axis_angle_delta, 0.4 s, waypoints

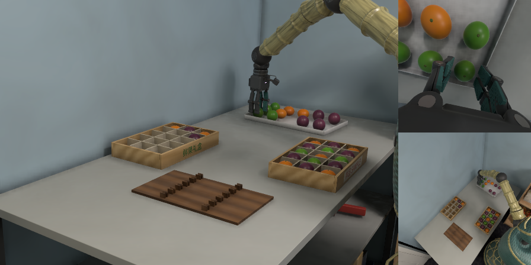R 742 -787 830, 0 0 -100, 32 95 0, 55. Base. Camera 255 1309 1321, 33 -90 -28, -94 -35 3

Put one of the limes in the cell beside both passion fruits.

position: 0.0 0.1 0.0; gripper: 3.8
